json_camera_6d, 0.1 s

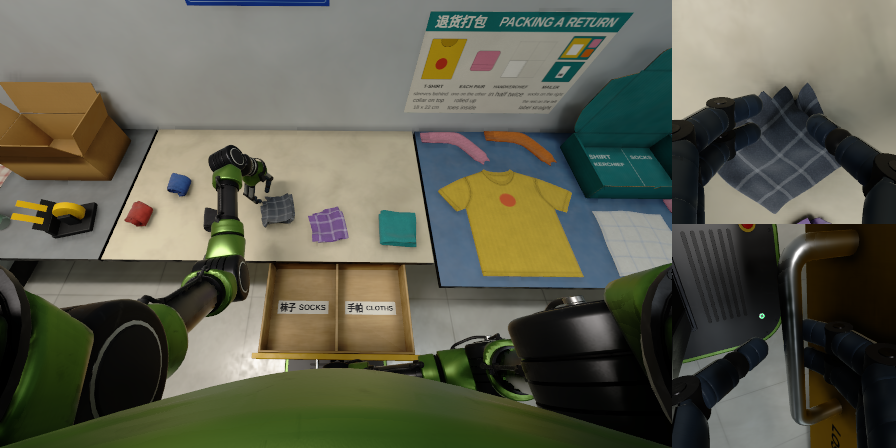R 4 470 838, 0 12 99, 0 -99 12, 22, tips 0 -20 145, 12 18 147, -12 18 147. L -270 -109 970, -3 51 86, 59 -68 43, 32, tips 0 25 145, 12 -24 147, -12 -24 146. Base. Head 0 62. Camera 1665, 0 -47 -88
{"right": {"position": [0.004, 0.470, 0.838], "rotation": [-1.000, -0.002, 0.002, 0.002, -0.993, 0.118], "gripper": 0.022, "thumb": [0.000, -0.020, 0.145], "index": [0.012, 0.018, 0.147], "middle": [-0.012, 0.018, 0.147]}, "left": {"position": [-0.270, -0.109, 0.970], "rotation": [-0.806, -0.522, 0.279, 0.591, -0.683, 0.428], "gripper": 0.032, "thumb": [0.000, 0.025, 0.145], "index": [0.012, -0.024, 0.147], "middle": [-0.012, -0.024, 0.146]}, "base": [0.000, 0.000, 0.000], "head": [0.000, 1.084]}

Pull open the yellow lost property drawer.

{"right": {"position": [0.005, 0.469, 0.832], "rotation": [-1.000, -0.002, 0.002, 0.002, -0.993, 0.120], "gripper": 0.022, "thumb": [0.000, -0.020, 0.145], "index": [0.012, 0.019, 0.147], "middle": [-0.012, 0.018, 0.146]}, "left": {"position": [-0.270, -0.109, 0.971], "rotation": [-0.806, -0.522, 0.279, 0.591, -0.683, 0.429], "gripper": 0.032, "thumb": [0.000, 0.025, 0.145], "index": [0.012, -0.024, 0.147], "middle": [-0.012, -0.024, 0.146]}, "base": [0.000, 0.000, 0.000], "head": [0.003, 1.083]}
